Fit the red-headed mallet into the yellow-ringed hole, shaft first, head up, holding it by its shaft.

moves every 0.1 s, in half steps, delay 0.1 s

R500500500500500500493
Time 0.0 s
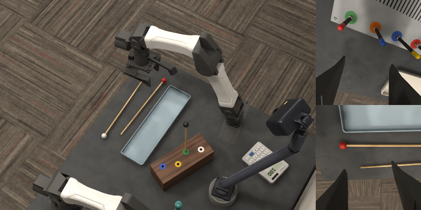C561 R479928521503600498460499408075 L421930385504600499461500408075

R502502499500506500500
R503506497498516501492
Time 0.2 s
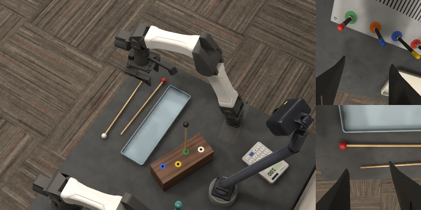C561 R479928521503600498459499409068 L421930385504600499461500408075

R503508495497526500500
R502510493497534500493
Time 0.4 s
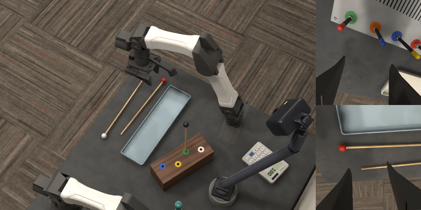C561 R479929520504600497452499412060 L421930385504600499461500408075

R498510491496538501500
R499512490496540501492
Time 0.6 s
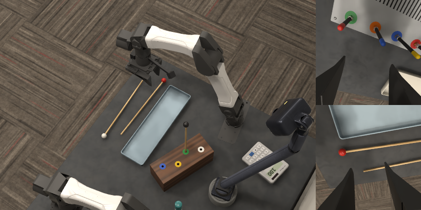C561 R479931519503600495441498419053 L421930385504600499461500408075

R499512490496542501500
R498512491496542501493
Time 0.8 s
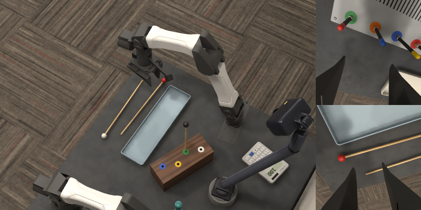C561 R480932518503600493430497428045 L421930385504600499461500408075

R495512491496542501500
R495510491496540501500
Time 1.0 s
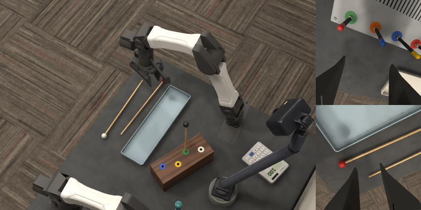C561 R479934518502600491421496439038 L421930385504600499461500408075

R497510490496540501500
R496510493494542502500
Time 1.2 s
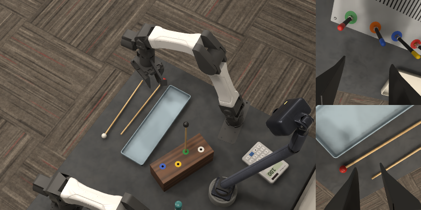C561 R479935517501599490413496450038 L421930385504600499461500408075

R496510493496542501500
R495508494496542501500
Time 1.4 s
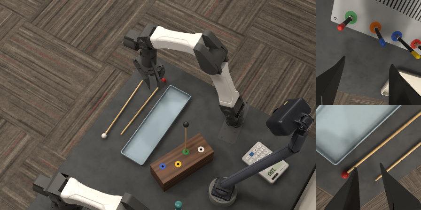C561 R479936516499599488407495464038 L421930385504600499461500408075

R495506494496540501500
R495506497496542501500
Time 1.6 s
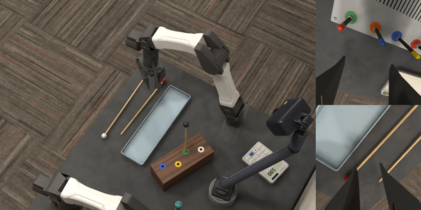C561 R478937515498599487403495477038 L421930385504600499461500408075

R495506497494542499500
R493504495494542499500
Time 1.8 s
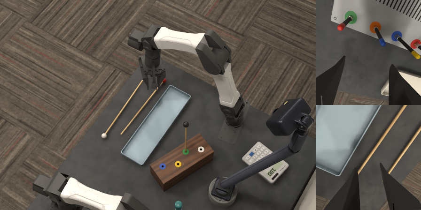C561 R478938515496599486401495491038 L421930385504600499461500408075

R492504496494540499500
R493504498494540502500
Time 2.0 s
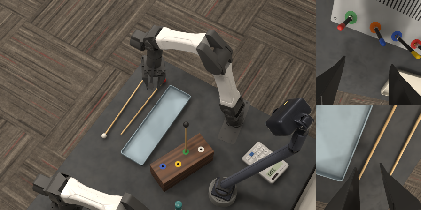C561 R477939515495599484400496505038 L421930385504600499461500408075

R494504499493540501500
R494504499494540499500
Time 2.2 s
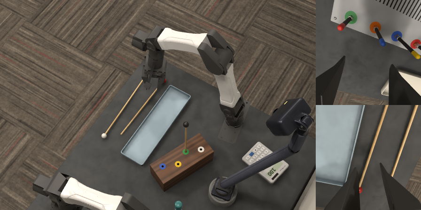C561 R477939515493598483402496519038 L421930385504600499461500408075

R493506501494540499500
R494508502494542499500
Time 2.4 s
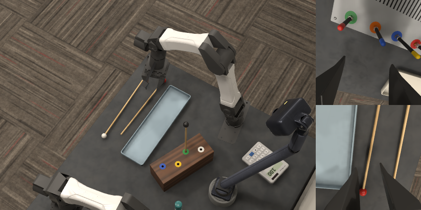C561 R476940515491598483405497532038 L421930385504600499461500408075

R495510504494540499500
R497510503494534499500
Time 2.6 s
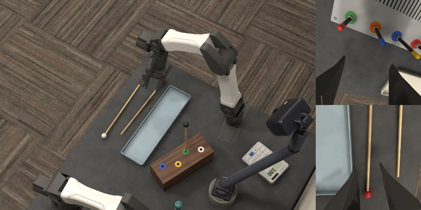C561 R476941515489598482411498545038 L421930385504600499461500408075

R497512503494526499500
R497516503496518501500
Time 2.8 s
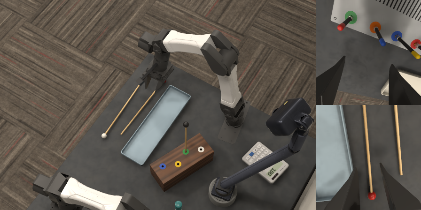C561 R475943515488598481415500553038 L421930385504600499461500408075

R497514500497512503500
R499506498498506501500
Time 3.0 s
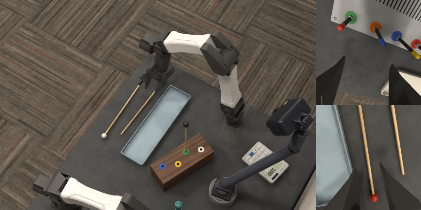C561 R475945515487597481418500557038 L421930385504600499461500408075

R500500500
hold
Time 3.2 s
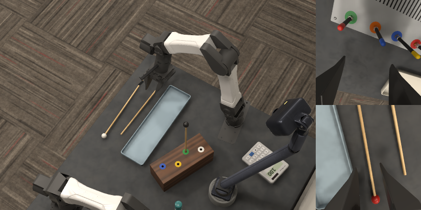C561 R475945515487597481418501557038 L421930385504600499461500408075

R498498501501500502496
R497510500501502502500
R498532501503504500493
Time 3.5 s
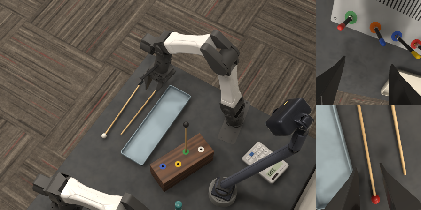C561 R475945515487597481418500557034 L421930385504600499461500408075

R501548502504506499500
R503550500503504497495
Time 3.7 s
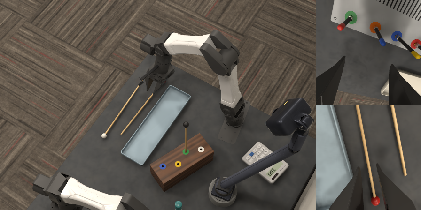C561 R475948515487597482419500558027 L421930385504600499461500408075

R502542499503502497500
R500530500
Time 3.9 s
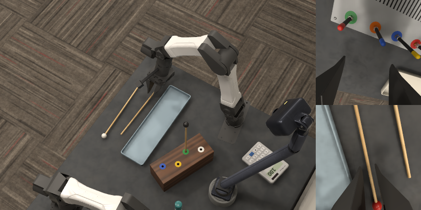C561 R475953515487598483419499559022 L421930385504600499461500408075

R502520499502502499500
hold
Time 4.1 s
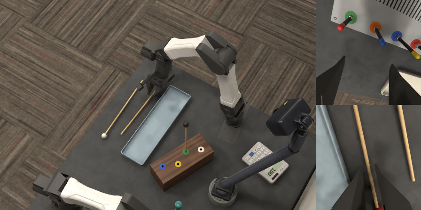C561 R475955515487598484420499559022 L421930385504600499461500408075

hold
R500504500502500499478
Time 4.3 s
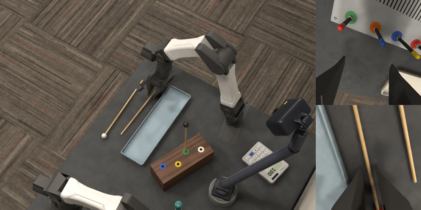C561 R475956515487598484420499560022 L421930385504600499461500408075

hold
hold
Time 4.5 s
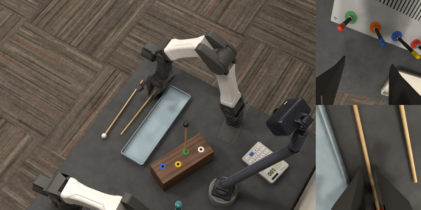C561 R475956515487598484420499560009 L421930385504600499461500408075

hold
hold
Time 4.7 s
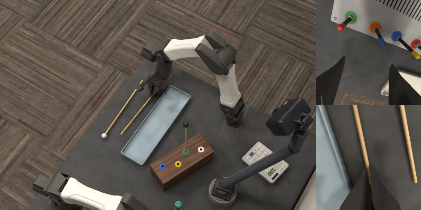C561 R475956515487598484420499560005 L421930385504600499461500408075

hold
R497476500503498500500
R493448495507494502500
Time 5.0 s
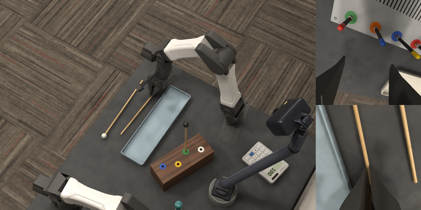C561 R475955515488598484419499559005 L421930385504600499461500408075

R487422487515484506500
R482412479525476508500
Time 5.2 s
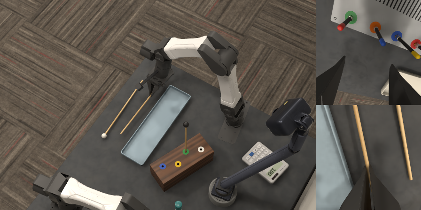C561 R474948514487598488417496556005 L421930385504600499461500408075

R481416471529472510500
R485424466529472510500
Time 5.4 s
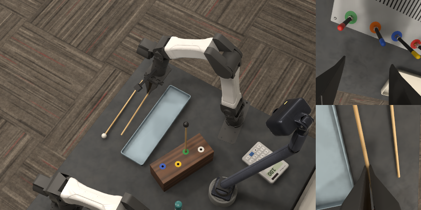C561 R472940511484599496412488546005 L421930385504600499461500408075

R489434465528472508500
R489436462528470508500
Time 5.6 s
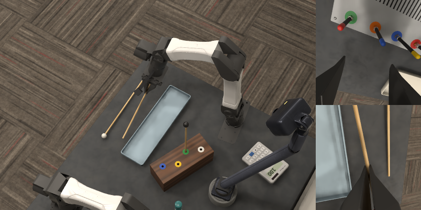C561 R471933508482598504409482536005 L421930385504600499461500408075

R492436460526470509500
R494436455527470511500
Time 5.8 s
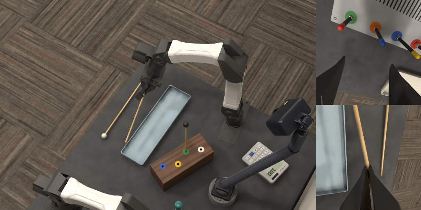C561 R470928504478597510406476525005 L421930385504600499461500408075

R498436454527472511500
R500438453529472510500
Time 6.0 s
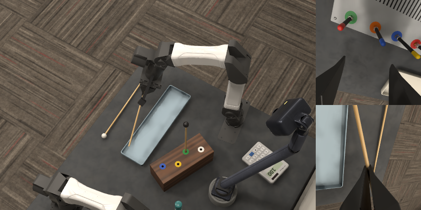C561 R469922499473595517405471513005 L421930385504600499461500408075

R500438453529472510500
R502440452529472510500
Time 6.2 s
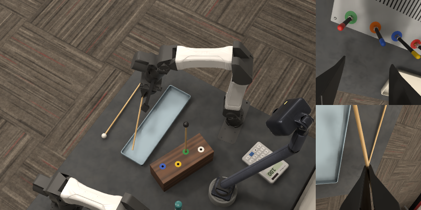C561 R469916494468592523405467500005 L421930385504600499461500408075

R503440453529472513500
R503442453529472513500
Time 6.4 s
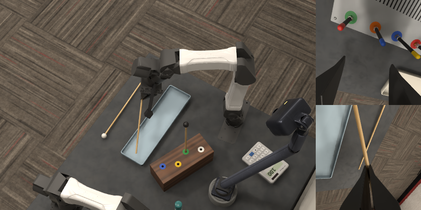C561 R469911489462588528407464488005 L421930385504600499461500408075

R503442456529472513500
R501444457530474511500
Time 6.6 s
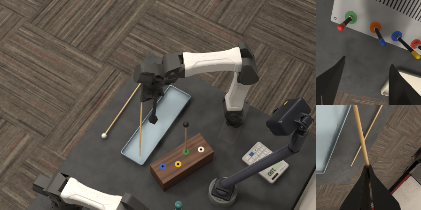C561 R469906485456584532411462475005 L421930385504600499461500408075

R504444458529474513500
R504444455530474514500
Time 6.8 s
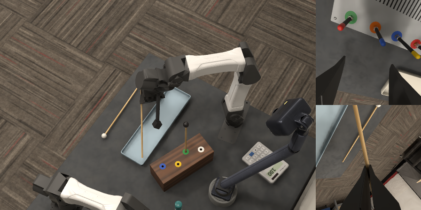C561 R469900480449579536415462464005 L421930385504600499461500408075

R505446456530474514500
R506446454530474514500
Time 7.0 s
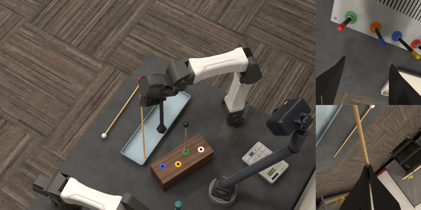C561 R469895476442572538421462452005 L421930385504600499461500408075

R510448453529474513500
R512450449529474513500
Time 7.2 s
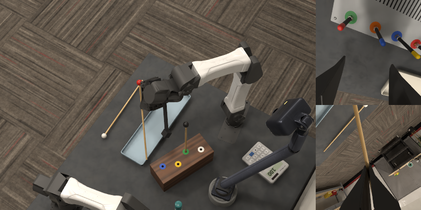C561 R470890471435565539428463441005 L421930385504600499461500408075

R515456446529476513500
R519458442530474511500
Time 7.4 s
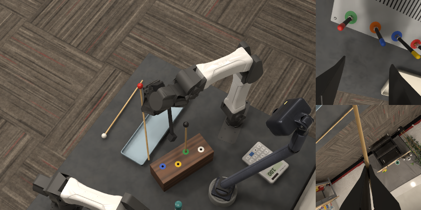C561 R471885465429559538435466432005 L421930385504600499461500408075

R528462440530474511500
R536464436529472513500
